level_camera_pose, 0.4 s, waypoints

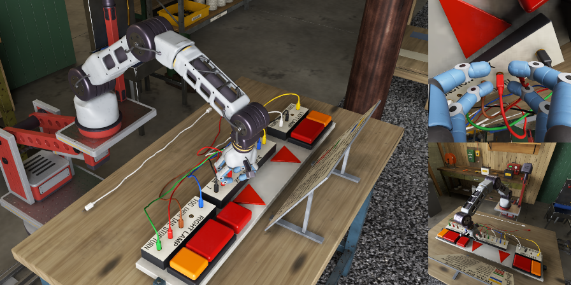R 64 873 1012, -13 96 26, -94 -3 -35, 19, tips 18 -18 131, 18 18 131, -18 18 144, -18 -17 144. Base. Camera 1807, 1 60 80, 100 -1 0
R516718503487596526406497465019t500500500i500500500m500500500r500500500 B500500500

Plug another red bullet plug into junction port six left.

R516717503487596526407497464019m500498503r500501502
